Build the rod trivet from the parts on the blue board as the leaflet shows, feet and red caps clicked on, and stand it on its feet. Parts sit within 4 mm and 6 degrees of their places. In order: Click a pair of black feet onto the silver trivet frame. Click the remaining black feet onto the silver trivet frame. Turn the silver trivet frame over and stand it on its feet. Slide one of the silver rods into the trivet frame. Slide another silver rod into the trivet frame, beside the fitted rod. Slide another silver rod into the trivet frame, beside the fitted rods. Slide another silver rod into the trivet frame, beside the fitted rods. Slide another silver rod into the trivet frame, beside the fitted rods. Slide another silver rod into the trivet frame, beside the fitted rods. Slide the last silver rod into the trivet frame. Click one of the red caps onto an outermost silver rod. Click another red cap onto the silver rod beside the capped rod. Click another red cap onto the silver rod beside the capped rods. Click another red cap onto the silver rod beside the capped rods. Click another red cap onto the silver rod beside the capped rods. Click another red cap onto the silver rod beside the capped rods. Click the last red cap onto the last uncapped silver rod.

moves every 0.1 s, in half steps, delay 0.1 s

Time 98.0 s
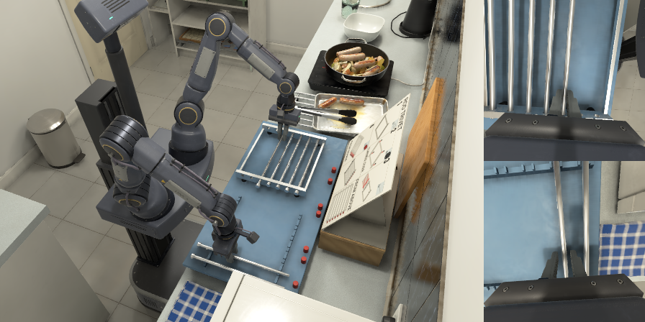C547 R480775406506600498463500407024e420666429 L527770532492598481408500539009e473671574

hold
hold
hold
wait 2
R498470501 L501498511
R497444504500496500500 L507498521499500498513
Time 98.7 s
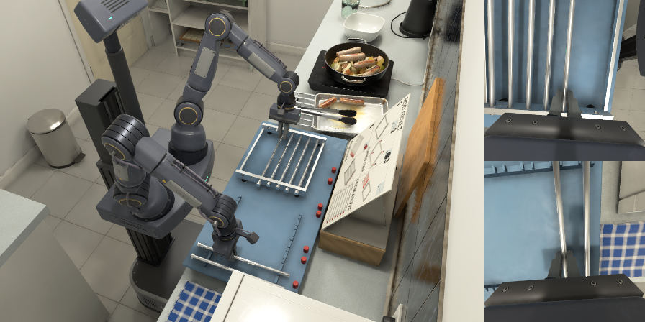C547 R480775406506600498462500407009e419666429 L527770533492598481408500539009e473672575

R497446511499484498500 L505498518
R496466518500470500500
R495486523500462500500 L498500501
R495496523500460500500
R495500523500462500500
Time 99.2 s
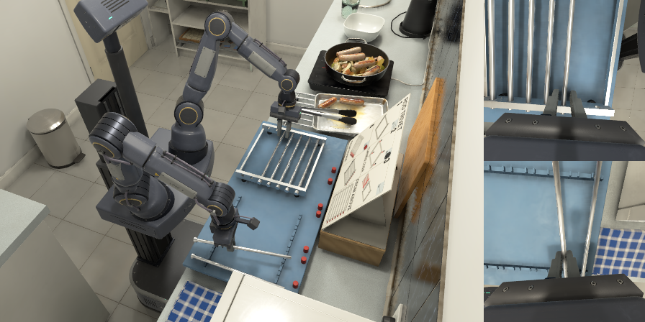C547 R480765410507600499487500401009e412665429 L529771536492598481408500539022e473672575

R495500523500462500500 L498494501
R493500524500462500500 L497474499
R493500524500460500500 L494454494
R493500524500460500500 L476456472
R496502525500460500500 L457470446
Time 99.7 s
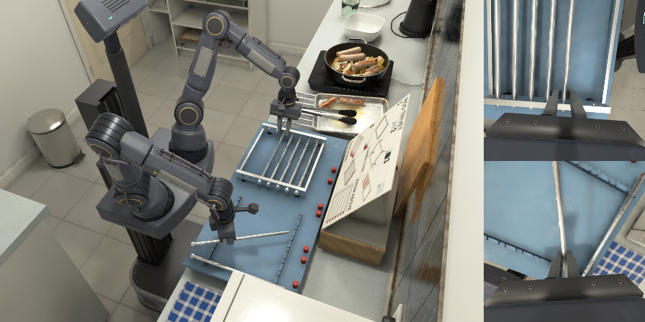C547 R479765416507600501520500402009e410665429 L528765535493598481408501539022e468670575

R495500523500462500500 L443486429
R495500523500462500500 L439496422
R493500524502462499500 L439502426
R494500526502460499500 L443502429
R495500523500460500500 L457502446
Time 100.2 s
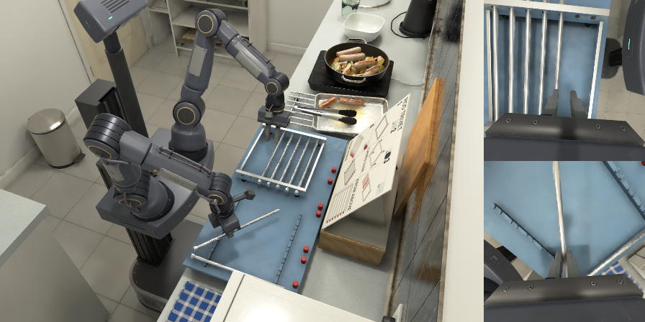C547 R478766422506600504552500415009e409665428 L514763517492598481408500539022e466668572

R495500523500460500500 L468500463
R494500526500462500500 L484500484
R494500526500462500500
R495500523500462500500
R495502523500462500500
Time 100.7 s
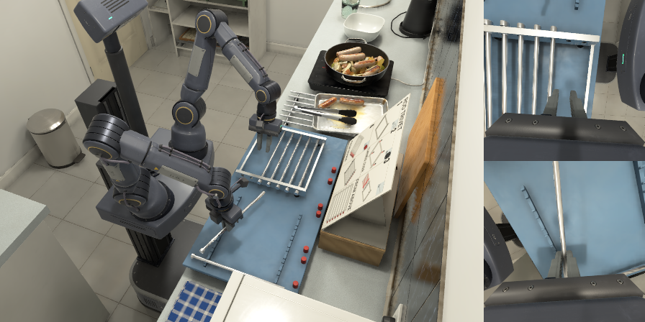C547 R477766429504600505579500439009e409665428 L508763510492598481408500539022e466668571

R496504527500464500500
R498508530500470500500
R504514532500482500500
R508520532
R506514519502498499500
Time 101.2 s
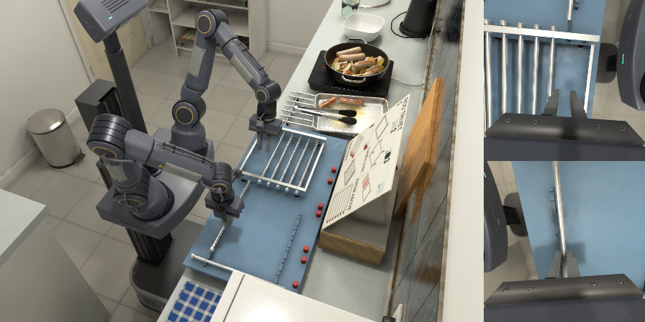C547 R477769436502600506592500461009e413665429 L508763510492598481408500539022e466668571

hold
hold
hold
R501500506
R504500511
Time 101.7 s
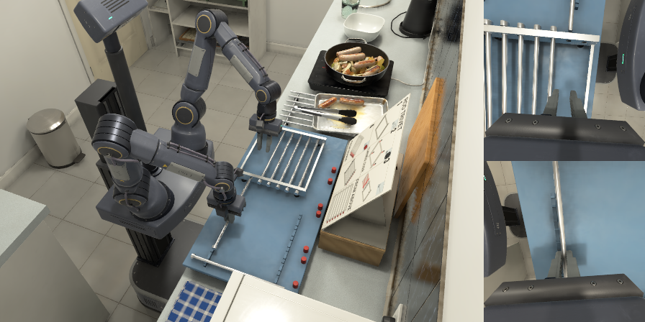C547 R478771438502600507592500461009e414665429 L508763510492598481408500539022e466668571

R505498513
R504498511
R503498510
R503498510
R502498508
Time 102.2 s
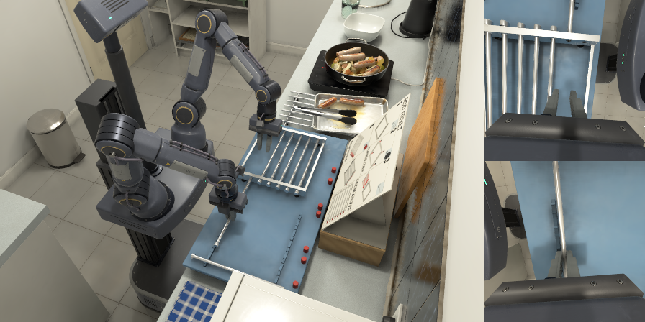C547 R479771441502600507592500461009e416665430 L508763510492598481408500539022e466668571

hold
hold
hold
R506498524
R518498549
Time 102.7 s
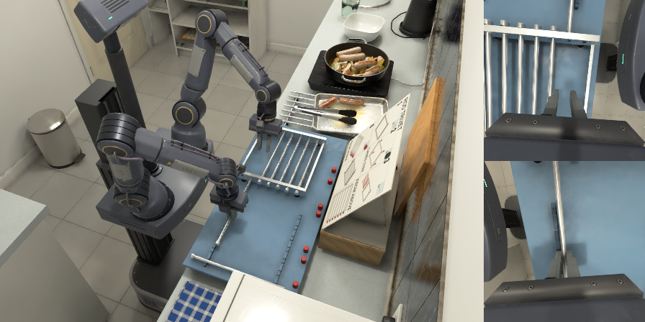C547 R481771444502600507592500461009e417665430 L508763510492598481408500539022e466668571

R527498570
R531498579
R532498580
R531500581e544504542 L498500501
R530498579e543504545 L498512501
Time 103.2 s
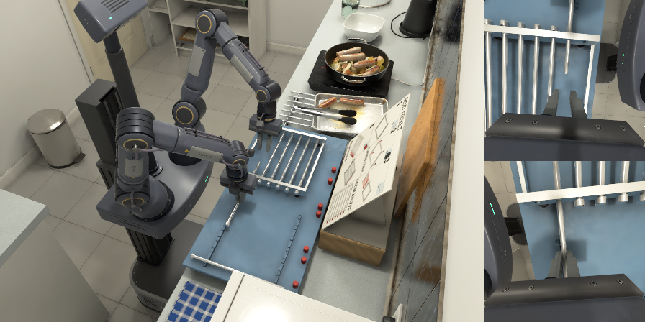C547 R489771463502600506592501461009e427666438 L509763510492598481408500539022e466668571

R530498577499500498500e541508542 L498528501
R526498564 L498534501
R518498545 L497532499
R506498524 L497520499
hold
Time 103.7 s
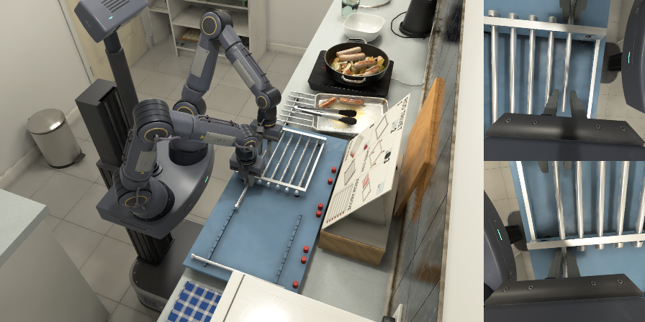C547 R495771477503600506592500461009e435668445 L509770510492598481408500539022e470669570

L497498499
L497498499500500500478
L497498499
hold
hold
hold
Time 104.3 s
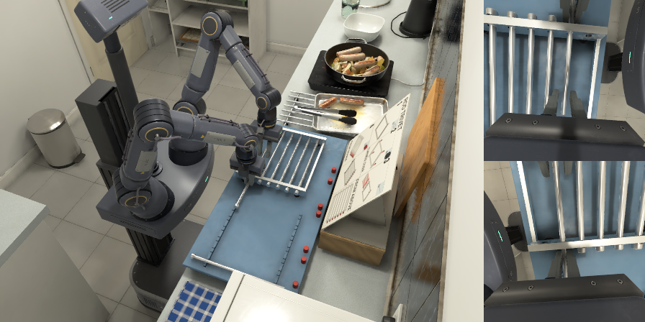C547 R494771477503600506592500461009e435668445 L509770510492598481408500539012e470669570

hold
hold
hold
R498498501500500500515
hold
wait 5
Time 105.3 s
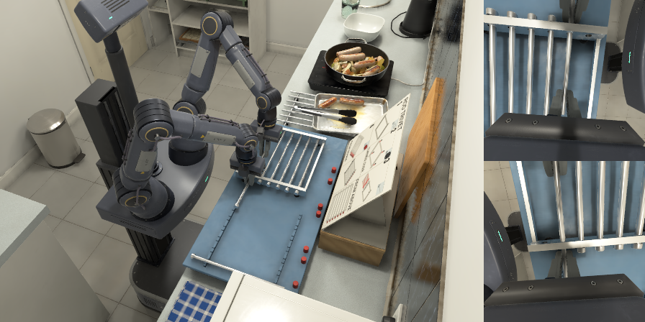C547 R495771477503600506592500461015e435668445 L509770510492598481408500539009e470669570

hold
R496484493 L504498516
R494458485500504500500 L517498543
R487452468500514500500 L527498570
R481470449500528500500 L533498585
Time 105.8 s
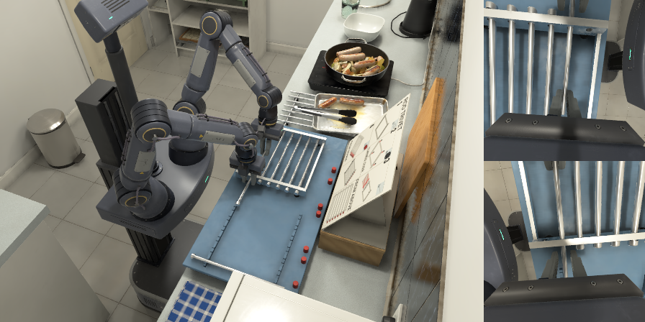C547 R494765475503600506591500459024e430666443 L511770516492598481408500539009e468669572

R478494435500536500500 L531500581
R478502430500540500500 L525498566
R477502428500540500500 L515498544
R477502428500540500500 L506498519
R477502428500542500500
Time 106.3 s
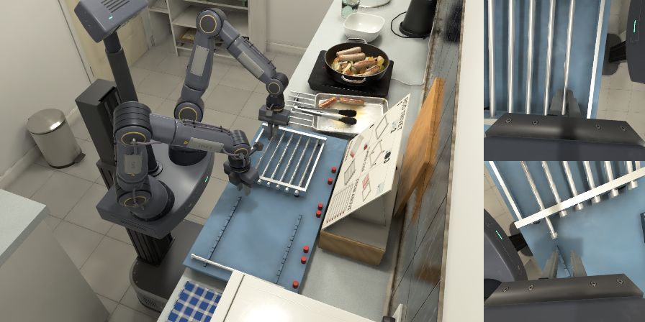C547 R489764458505600505573500431024e420664437 L518770533492598481408500539009e466669575

R477502428500542500500
R477502428500540500500
R475502429498540501500
R476502431498540501500
R478500430500540500500
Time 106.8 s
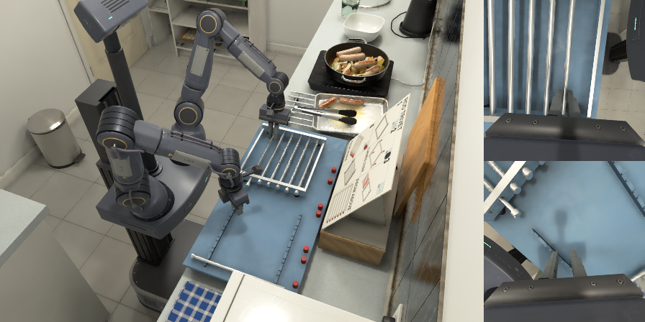C547 R483765439506600503543500410024e413664433 L518770533492598481408500539009e466669575

R477502428500540500500
R477502428500542500500
R476502431500540500500
R476500431499540498500
R476500431497540499500
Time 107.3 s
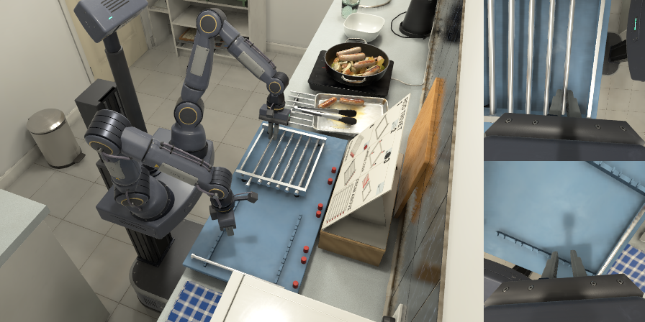C547 R478765421507600501507501400024e408664430 L518770533492598481408500539009e466669575

R478502430498540501500
R479502432500540500500
R478502430500540500500
R479500441500534500500
R484500454500526500500
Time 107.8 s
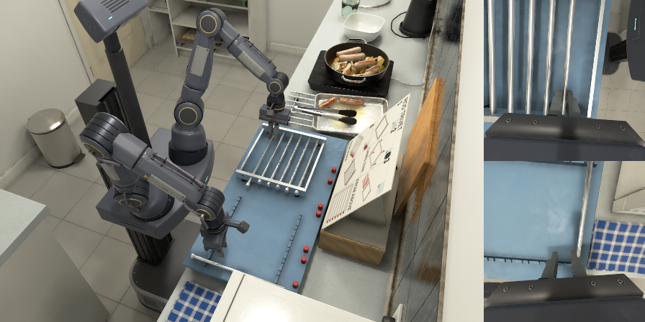C547 R472766402507600498471500404024e408664428 L518770532492598481408500539009e466669575

R490500474498516501500
R494500489
hold
hold
hold
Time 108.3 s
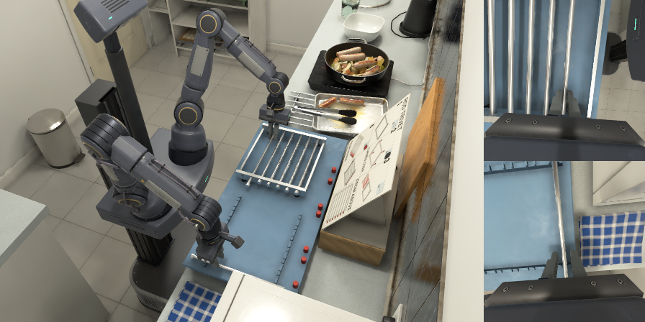C547 R470766398506600497461500408024e408665428 L518770532492598481408500539009e466669575

R519516494 L500498504
R537534489e564510500 L503498510
R531542490e561512499 L505500513
R514536497499498498476e538510498 L502500512
R500522500 L500498512
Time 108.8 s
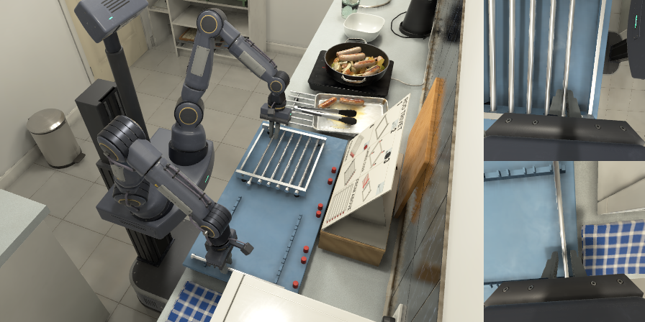C547 R477774396506600497462499408024e419667427 L519771535492598480408500539009e466669575

L500498512
hold
L499498503
hold
hold
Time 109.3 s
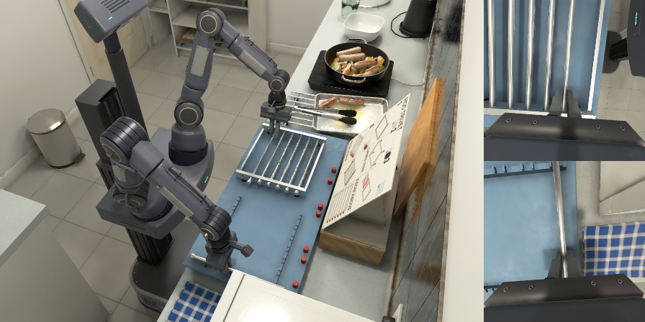C547 R476775396506600497462500407009e419667427 L519770536492598481408500539009e465669575

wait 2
R498468501 L504498511
R497442504500496500500 L507500521500500500513
R495446516502484499500 L503500519
R492468527500470500500 L500498509
R491486534500462500500
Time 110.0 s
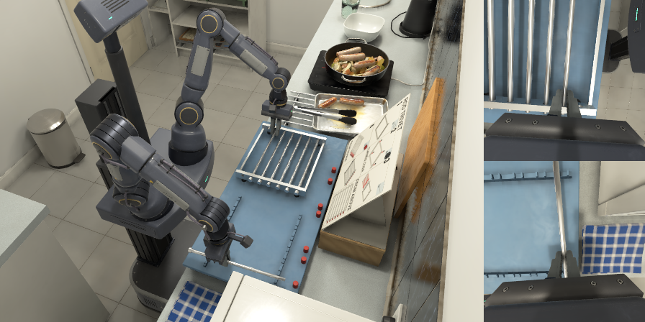C547 R476766399507600498473500404009e412665428 L521770539492598481408500539018e465669576

R492496536500462500500
R491502537500462500500
R491500537500460500500 L499496498
R491500537500460500500 L497476499
R492500536500460500500 L493456495
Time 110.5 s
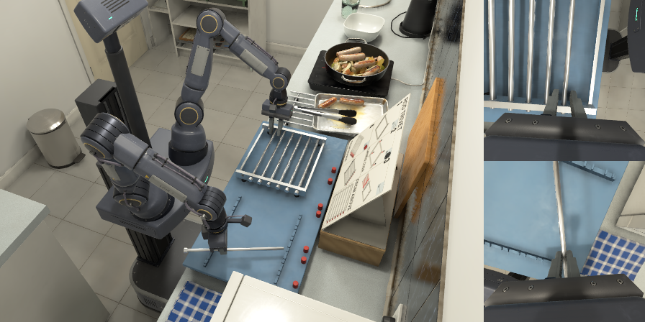C547 R474766408507600500509500400009e407664429 L521769539492598481408500539022e465669576

R491500537502460499500 L476456472
R491500537502462499500 L457470446
R490500535500462500500 L443486429
R491500534500462500500 L441496425
R492500536500460500500 L441502425
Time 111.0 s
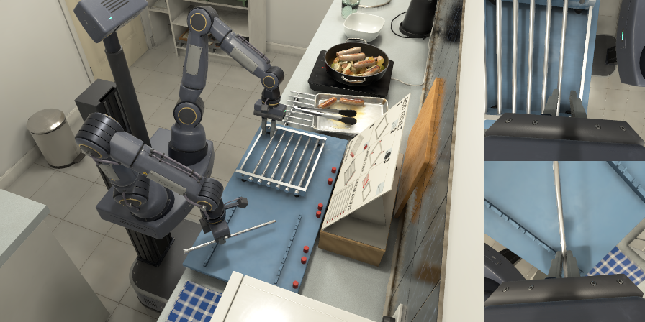C547 R472766418506600503543500410009e404664429 L510762525492598481408500539022e458666575

R491500537500460500500 L444502430
R491500537500462500500 L458502448
R492500536500462500500 L472500465
R491502537500460500500 L483500482
R490500535502462499500
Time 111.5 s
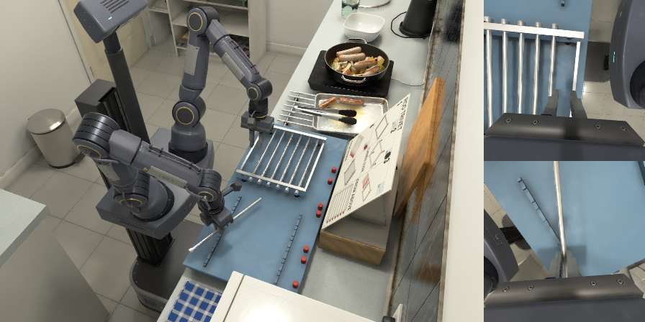C547 R470766427505600505572500431009e403664429 L501763513492598481408500539022e459666573

R491500537502462499500
R492500536500462500500
R493504538500464500500
R496510539500470500500
R502516538500482500500
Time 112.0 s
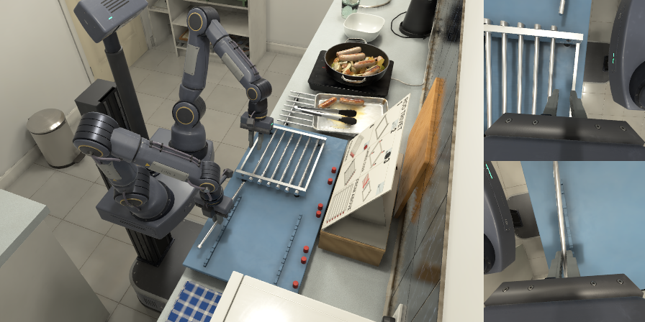C547 R469768437503600506591500458009e403664429 L501763513492598481408500539022e459666573

R507520533500492500500
R504512520
hold
R498498501
hold
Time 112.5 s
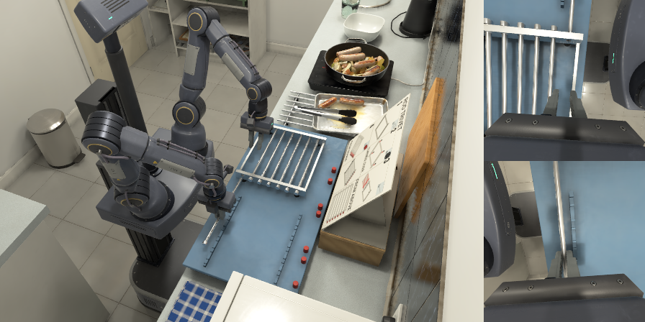C547 R470771441503600506592500461009e407664430 L501763513492598481408500539022e459666573

hold
R501498506504500498500
R504496511507500496500
R504496511507500496500
R504496511
R502498512
